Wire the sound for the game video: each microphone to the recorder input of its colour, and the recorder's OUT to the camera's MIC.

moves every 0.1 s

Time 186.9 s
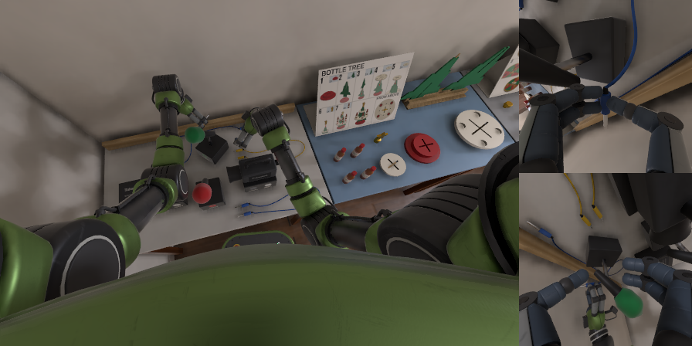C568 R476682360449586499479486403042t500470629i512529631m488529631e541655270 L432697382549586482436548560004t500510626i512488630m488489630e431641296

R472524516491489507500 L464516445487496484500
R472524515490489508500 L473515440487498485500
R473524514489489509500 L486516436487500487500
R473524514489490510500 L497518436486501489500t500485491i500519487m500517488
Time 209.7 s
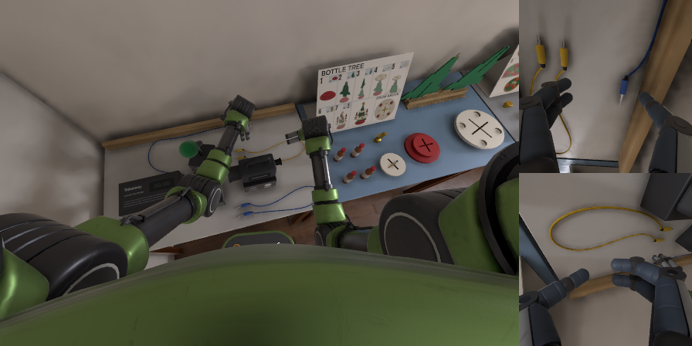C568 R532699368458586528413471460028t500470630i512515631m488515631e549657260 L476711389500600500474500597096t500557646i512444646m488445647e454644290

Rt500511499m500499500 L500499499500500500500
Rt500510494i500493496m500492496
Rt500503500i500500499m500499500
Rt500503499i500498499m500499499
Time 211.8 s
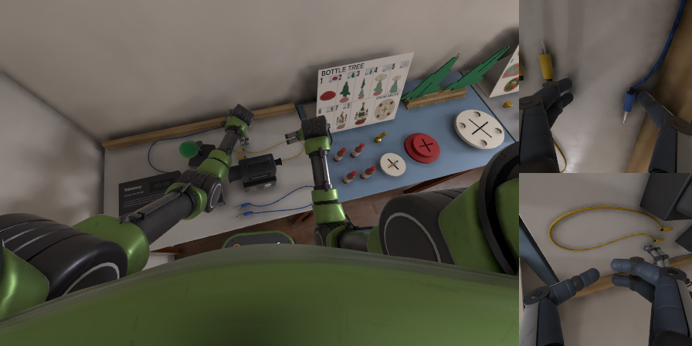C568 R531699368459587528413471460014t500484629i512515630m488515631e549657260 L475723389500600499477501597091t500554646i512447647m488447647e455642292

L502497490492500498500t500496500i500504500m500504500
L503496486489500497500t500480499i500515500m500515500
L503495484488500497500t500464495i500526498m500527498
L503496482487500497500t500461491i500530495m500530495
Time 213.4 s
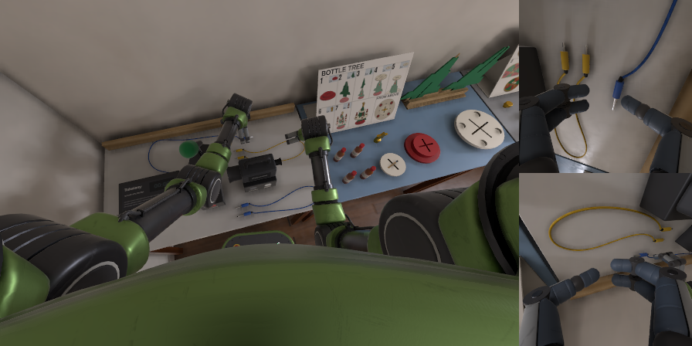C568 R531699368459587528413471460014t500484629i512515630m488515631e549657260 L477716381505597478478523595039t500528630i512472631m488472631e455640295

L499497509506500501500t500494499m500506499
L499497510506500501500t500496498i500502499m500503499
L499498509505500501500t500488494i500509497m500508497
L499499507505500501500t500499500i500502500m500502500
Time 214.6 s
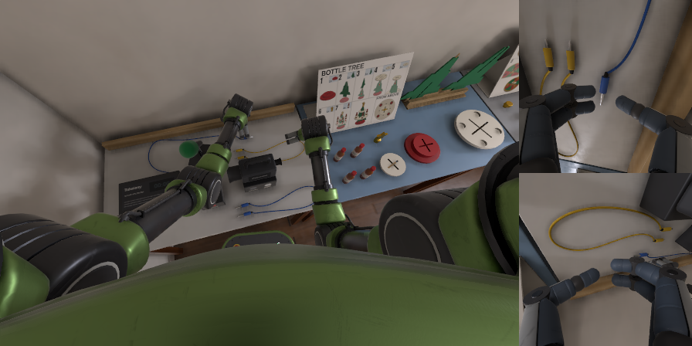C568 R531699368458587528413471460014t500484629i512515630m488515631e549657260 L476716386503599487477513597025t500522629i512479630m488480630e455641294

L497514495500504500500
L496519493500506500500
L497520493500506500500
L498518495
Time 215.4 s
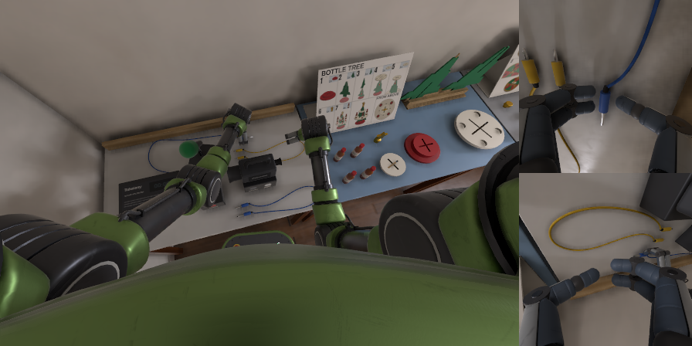C568 R531699368459587528413471460014t500484629i512515630m488515631e549657260 L475726384502599487484513598025t500521629i512479630m488480630e454640295

L500506499
L500505498
L500504497500500500500
Lt500502502
Lt500497502i500505500m500505500
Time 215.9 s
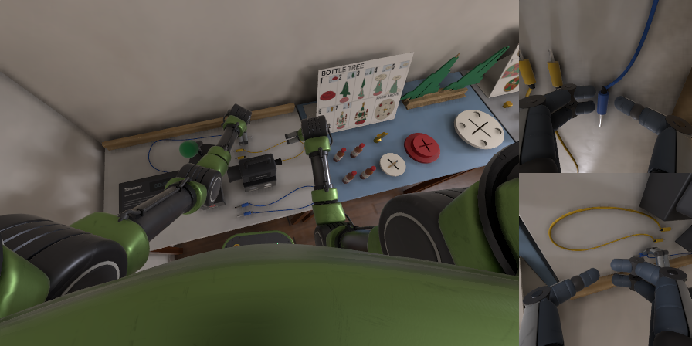C568 R531699368459587528413471460014t500484629i512515630m488515631e549657260 L475727385502599488484512598023t500520628i512479630m488480630e455640296

hold
Lt500497502i500505500m500505500
Lt500497501i500505500m500505500
Lt500497501i500505500m500505500
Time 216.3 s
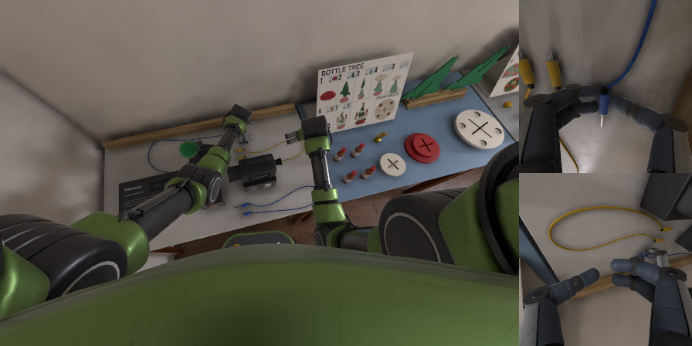C568 R531699368458587528413471460014t500484629i512515630m488515631e549657260 L475727385502599488484512598013t500515628i512485630m488485631e455640296

Lt500497501i500505500m500505500
Lt500502501i500500499m500501500
Lt500499500i500501499m500502499
Lt500497498i500503498m500503497
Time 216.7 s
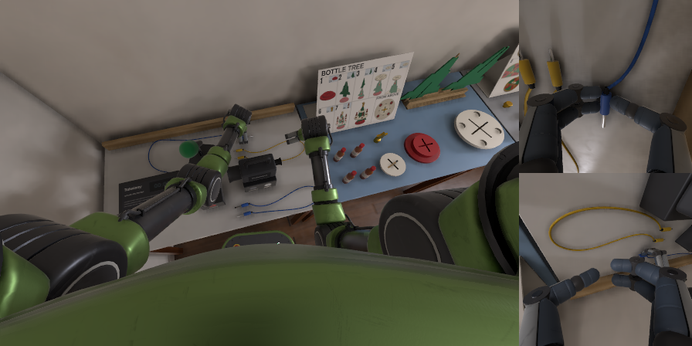C568 R531699368458587528413471460014t500484629i512515630m488515631e549657260 L475727385502599488484512598010t500514628i512487630m488487631e455640296

Lt500495498i500505498m500504497
L499500497
L499496497m500504498
L499492497
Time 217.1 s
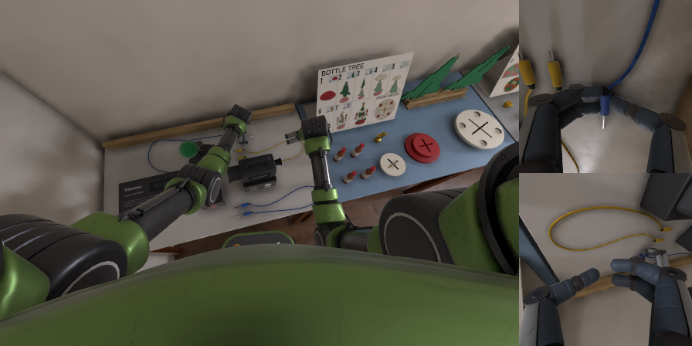C568 R531699368458587528413471460014t500484629i512515630m488515631e549657260 L475727384502599487484513598009t500513627i512488630m488488630e454640295

L500488498
L500486499t500497499i500503499m500503499
L500484499
L500485499
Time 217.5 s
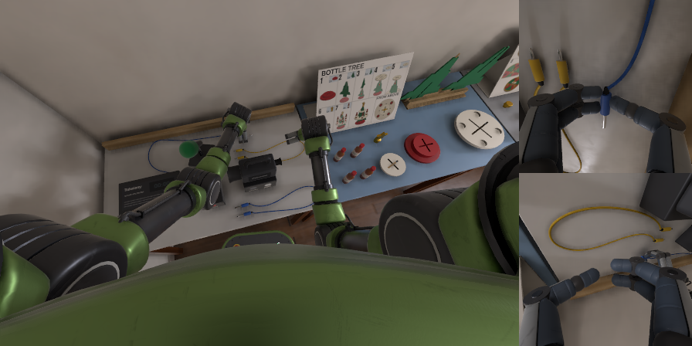C568 R531699368458587528413471460014t500484629i512515630m488515631e549657260 L475723384502599487484513598009t500513628i512487630m488488630e454641294

L500488499
L500492499
hold
hold
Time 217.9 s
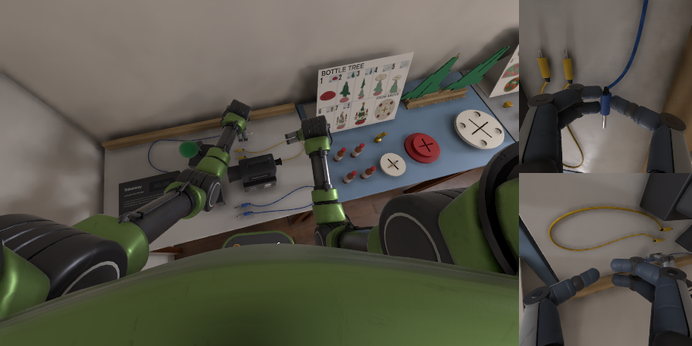C568 R531699368458587528413471460014t500484629i512515630m488515631e549657260 L476720384502599487484513598009t500513628i512487630m488488630e454642293

L499499499
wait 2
R493491499501499498500 L490495500498498500500t500494497i500505497m500505498
R486481499502498497500 L479490502495495501500t500492495i500507496m500506497
R476468499503496495500 L464483503492491501500
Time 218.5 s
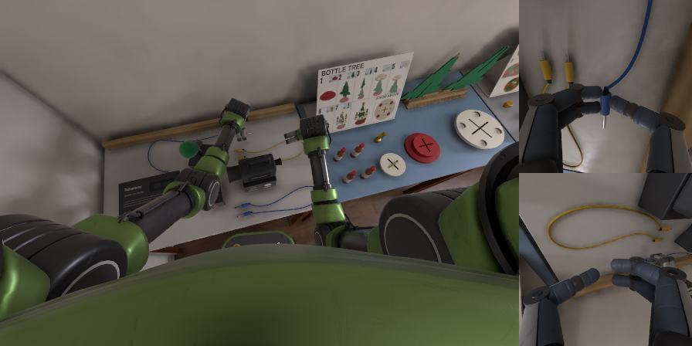C568 R530697368459587528413473459014t500484629i512515630m488515631e548657260 L473719384502599485482515597008t500513628i512488630m488488630e453642294

R469458499504495494500 L452479503490488500500m500506497
R462451498504494494500 L443476502491487499500t500493497
R459447497504493495500 L438474501493486498500m500507497
R458446496502493496500 L437474498495486497500
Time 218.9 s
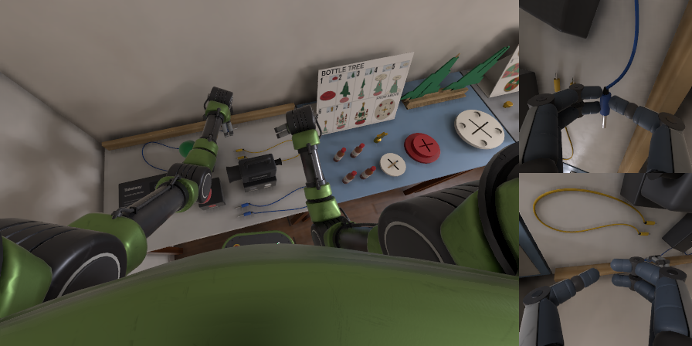C568 R519683368464588530414480453014t500484629i512515630m488515631e547656263 L456712385506597476469524592008t500512628i512488630m488488630e447640297

R458446495501492499500 L436474496497486497500
R458446495499491501500 L436475493499486497500
R459447495497490503500 L437476491500486497500
R459449495496489505500 L439478488501486497500
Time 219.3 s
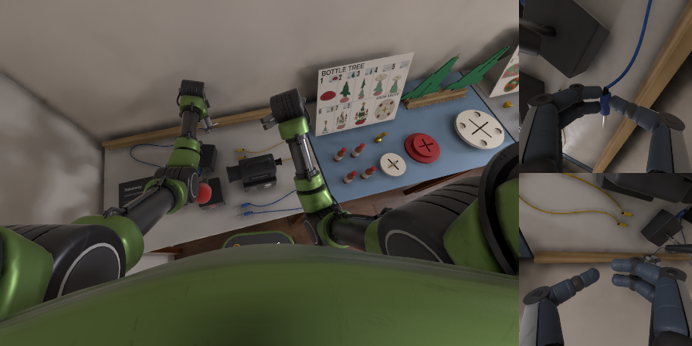C568 R505665366461588526419481445014t500484629i512515630m488515631e542655272 L436704384513596476456528585008t500512628i512488630m488488630e439641296

R462452495495489506500 L443480486501487497500
R468460495495490506500 L452485485501490497500
R476469495496492505500 L464488487501492498500
R486480496497495503500 L478493491
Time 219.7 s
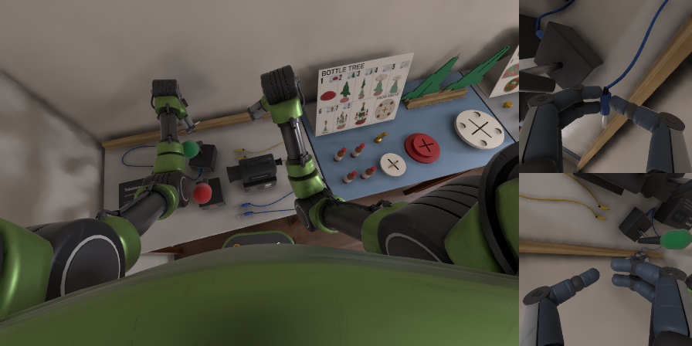C568 R495653365455587518426474438014t500484629i512515630m488515631e536651282 L421699380519596479447528580008t500512628i512488630m488488630e432643292

R494489498
hold
hold
hold
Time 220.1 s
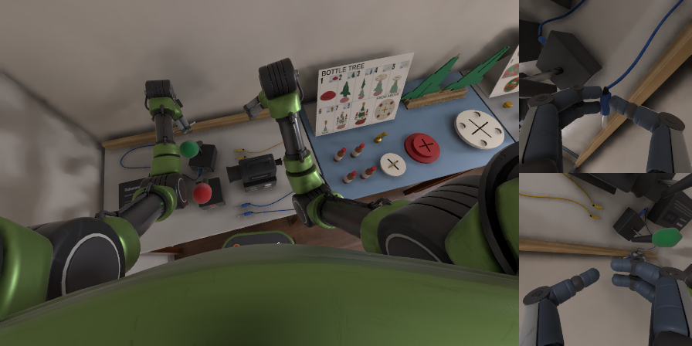C568 R492649364452587515428471437014t500484629i512515630m488515631e535650285 L417698379520596480445528578008t500512628i512488630m488488630e431644291

hold
hold
R501500499
R502500499 L502499499
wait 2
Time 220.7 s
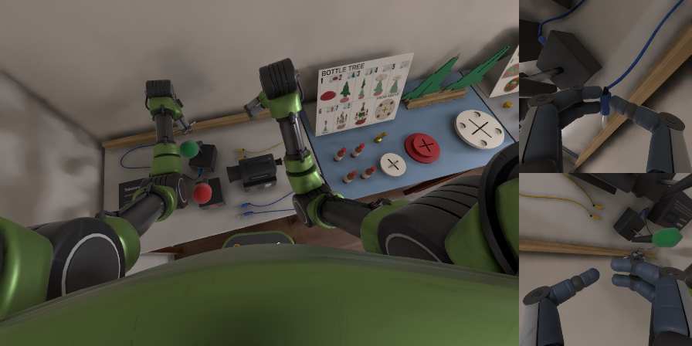C568 R493649365452587515428471437014t500484629i512515630m488515631e535650284 L417698379520596480445528578008t500512628i512488630m488488630e431644291

hold
hold
B500502504
B499509517
B498518534
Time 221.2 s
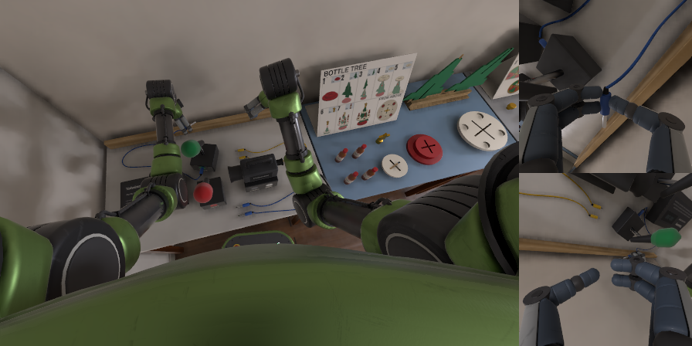C568 R492649364452586515428471437014t500484629i512515630m488515631e534650284 L416698378520596479445528578008t500512628i512488630m488488630e430644291

B497527549
L494500498 B496532559
B496534563
B496533561
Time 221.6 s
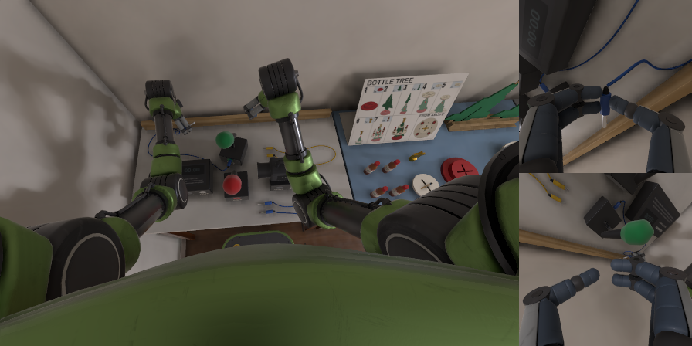C568 R493649364453587515428471437014t500484629i512515630m488515631e536650284 L417698378520596480445529578008t500512628i512488630m488488630e432644290

B497528553
B498520540
B499511523
hold
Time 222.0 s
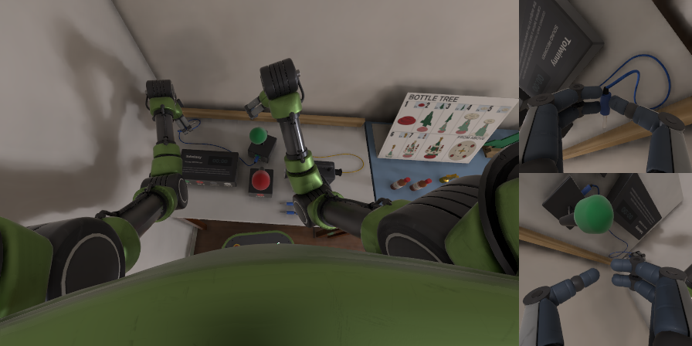C568 R494649365453587515428472437014t500484629i512515630m488515631e537651285 L418698379521596480445529578008t500512628i512488630m488488630e433644291

hold
hold
hold
hold
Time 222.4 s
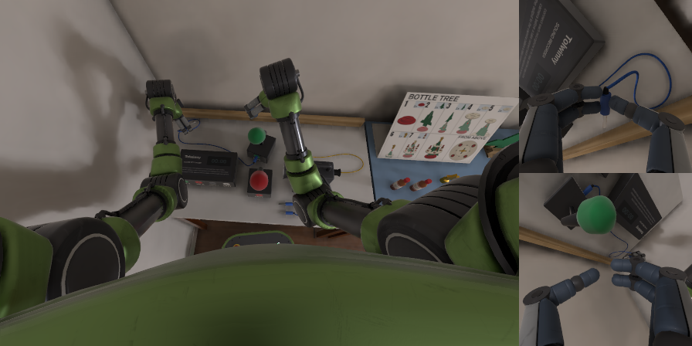C568 R492649365452587515428471437014t500484629i512515630m488515631e534650284 L417698379520596480445528578008t500512628i512488630m488488630e430644291

hold
hold
hold
hold
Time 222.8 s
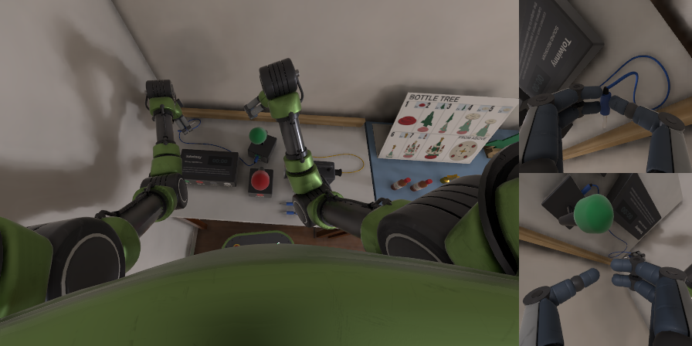C568 R493649365452587515428471437014t500484629i512515630m488515631e536651285 L417698379520596480445528578008t500512628i512488630m488488630e432644291

hold
hold
hold
R490506499501498499500 L499500489499498499500
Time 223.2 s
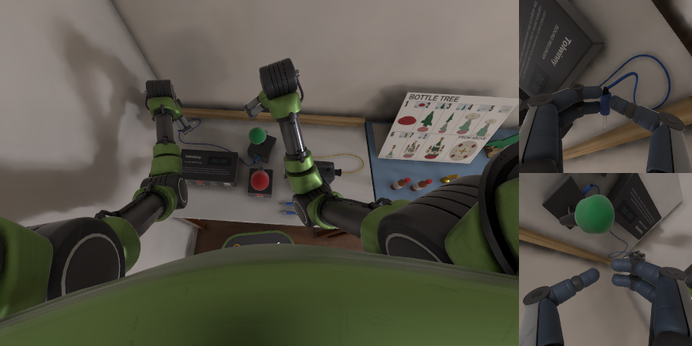C568 R493649365452587515428471437014t500484629i512515630m488515631e535650284 L417698379520596480445528578008t500512628i512488630m488488630e431644291

R480513500501496499500 L499501478498495497500
R466523500502494498500 L498503463497491496500
R456529500502492498500 L497504452496489495500
R448534500503490498500 L496505444496487494500
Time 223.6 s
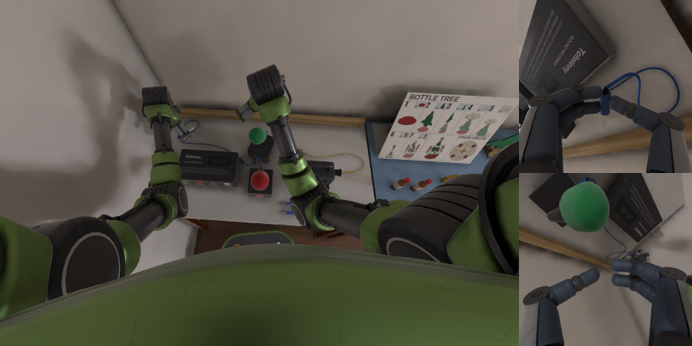C568 R483656365453587513431474432014t500484629i512515630m488515631e533651283 L416699369525594479440532573008t500512628i512488630m488488630e431648283

R445536500503489498500 L496505441496486493500
R444537500503489498500 L497505439495485493500t500491495i500508497
R443538500503489499500 L497505439495485493500t500490494i500509496m500508496
R443538500503488500500 L497505438495485493500t500489492m500509495
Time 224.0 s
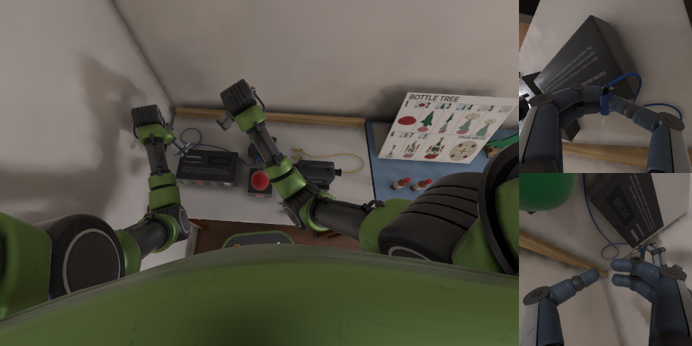C568 R465668366454588510440477423014t500484629i512515630m488515631e528649283 L415701350536591480431540561007t500512628i512488630m488488630e433653269

R443538499502488500500 L498506438495485494500t500489493i500509495
R444538498501488501500 L498506438495484494500t500491495m500509496
R444538497501488502500 L499506438494484495500t500494497i500508496m500507497
R444538495500488503500 L499508440494483495500
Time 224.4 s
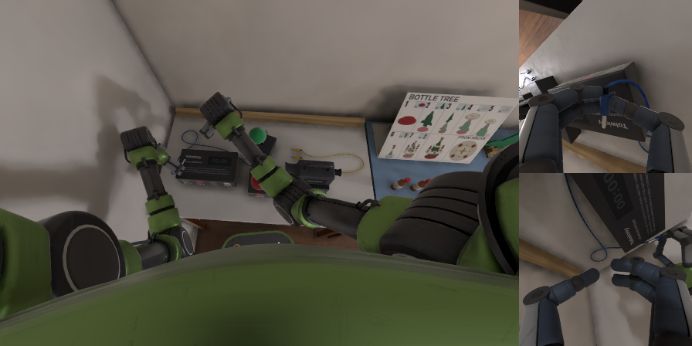C568 R449679365454588505449478417014t500484629i512515630m488515631e521647285 L415703333545588482426547547007t500511627i512488631m488488631e436656253

R444538494500488503500 L500511442494483495500
R444538492501488503500 L501519446495482496500
R445537489503488502500 L502526452496481497500
R450535486506489502500 L503533461498480498500
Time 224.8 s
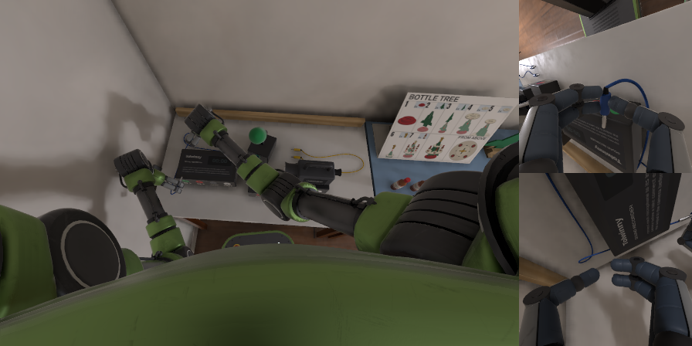C568 R428693363451587499463478410014t500484629i512515630m488515631e512642289 L415708313553584488420554527007t500512627i512488631m488488631e443657240

R457533485507490501500 L504534472499481499500
R469530487506493501500 L504527487500486500500
R482527492504496501500 L504518500500492501500
R492524495502498501500 L503509507500496501500
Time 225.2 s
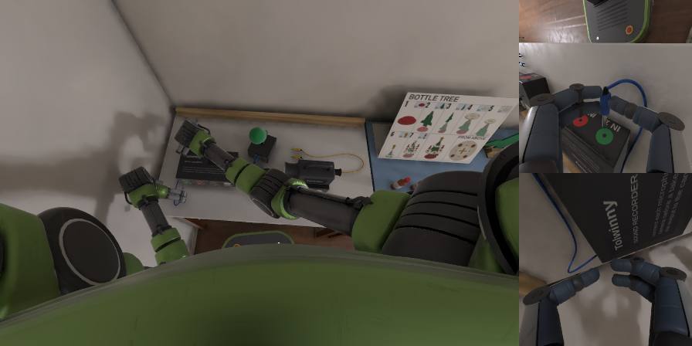C568 R416704360450587500472484405014t500484629i512515630m488515631e506638290 L416718307555583497417555512007t500512627i512488631m488488631e447656235

R498519498 L502503510
R500513498
hold
hold
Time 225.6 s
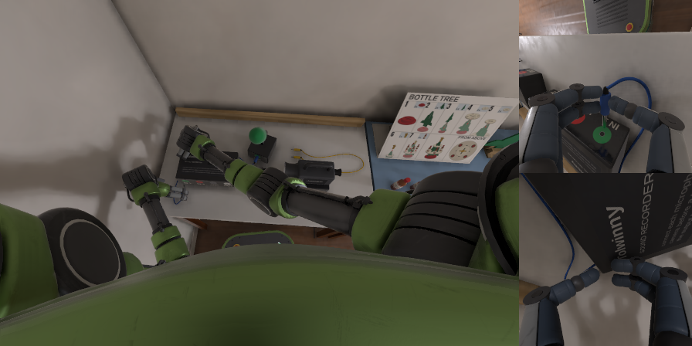C568 R415709359450586500473484405014t500484629i512515629m488515631e504637290 L416719309555584497417555511007t500512627i512488631m488488631e445657236

Ri500500502
hold
hold
R501503500i500501503 L501499502
R501505500 L502499504501501500500
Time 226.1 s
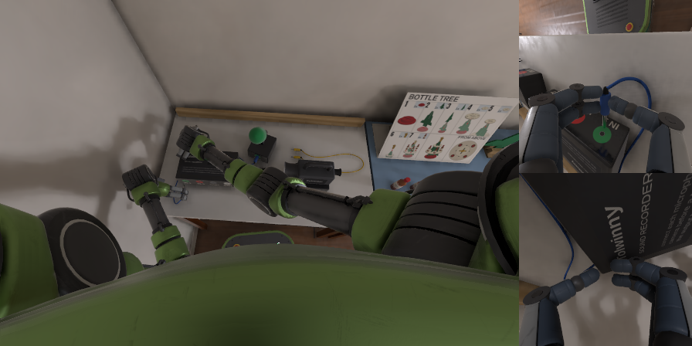C568 R415709359450586500473484405014t500484629i512514629m488515631e504636291 L416719310555584497417555511007t500512627i512488631m488488631e445657236

R500506500i500501504 L503499506
R500508499 L503499507
R499509499i500502505 L502499508500501500500
R499510499 L501499510
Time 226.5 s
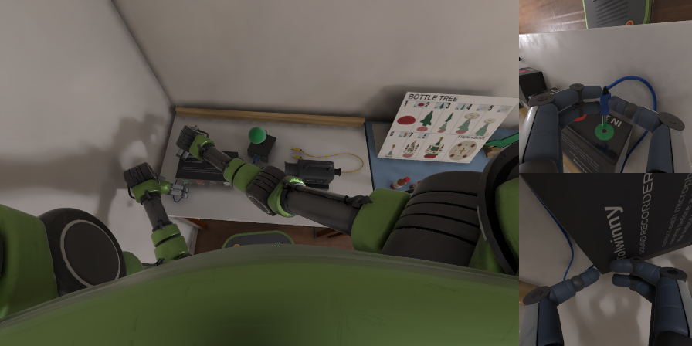C568 R414709360450586500473484405014t500484629i512514628m488515631e503636292 L416719312555584498417555512007t500512627i512488631m488488631e444657238

Ri500502506 L501500509
R500509500i500503508 L500500508t500494498m500508496
L500500506
Ri500504509 L500500505
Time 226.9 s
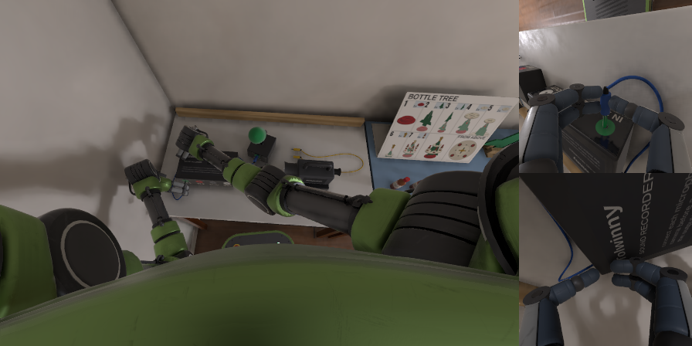C568 R414709360450587500473484405013t500484629i512514627m488515631e502635292 L416718315555584497417555512007t500512628i512488631m488488631e442657240

Ri500504510
Rt500500501
Ri500505511
hold
Ri500506511
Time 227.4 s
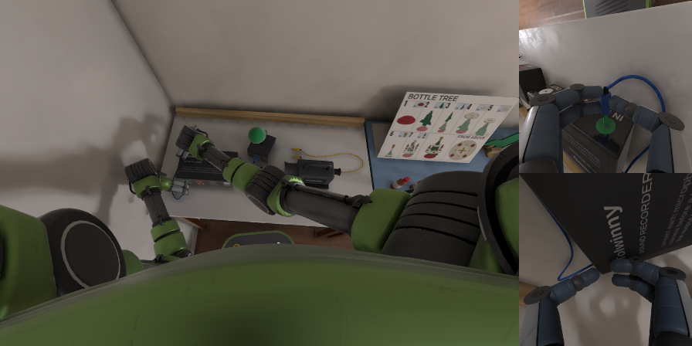C568 R414709360450587500473484405013t500484630i512514628m488515631e502635292 L416718316555584497417555512007t500513628i512488631m488489631e442657241

Ri500507511
Rt500500499i500507511
Ri500508512
L498501502
L498502502
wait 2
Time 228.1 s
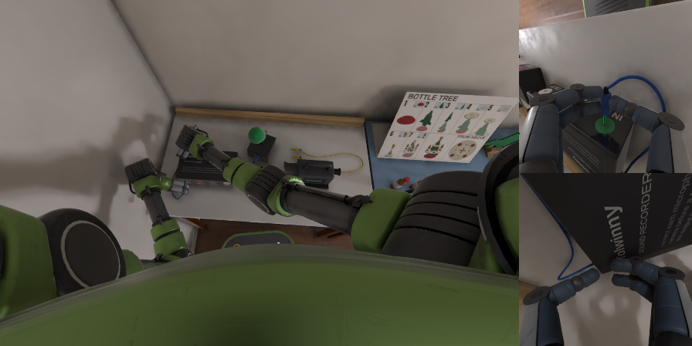C568 R414709360450587499473484405013t500484629i512514629m488515631e502635292 L416719316555584497417555512007t500513628i512489631m488489631e442657241

Ri500509511
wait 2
R499511499 L499501503t500491495i500509495m500508496
R499511498i500509511 L500501506t500487491i500512492m500511493
R498511497 L500501508t500486491
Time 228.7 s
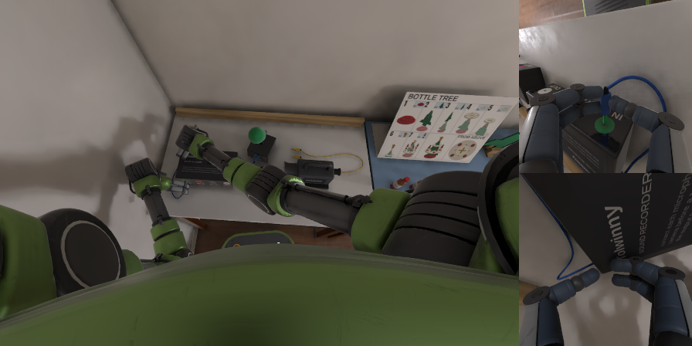C568 R414709360450587499473484405013t500484629i512514629m488515631e502635292 L416719317555584497417555513006t500512628i512489630m488489630e441657241

Ri500510511 L500501509500500500500i500513492m500512493
R499511497 L500500510
R499511497i500512511 L499500511t500486491i500515491m500514492
L499500513t500484489i500516490m500516491
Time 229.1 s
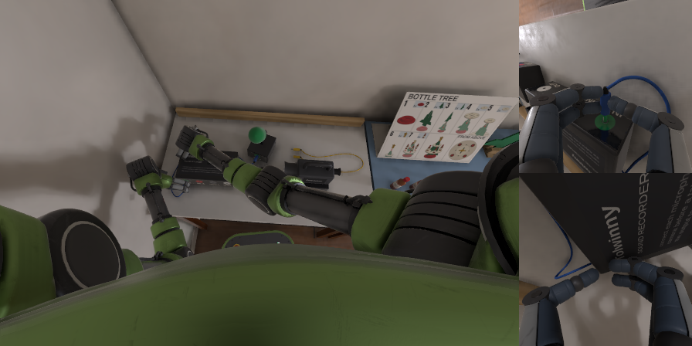C568 R414709360450587500473484405013t500483629i512512629m488515631e502636292 L416719319555584497417554513006t500511627i512489630m488489630e441657243

Rt500501500i500513511 L500501512t500482487i500518488m500517489
Ri500514512 L500500512
L500500512t500483488
Ri500516511 L500500514i500517489
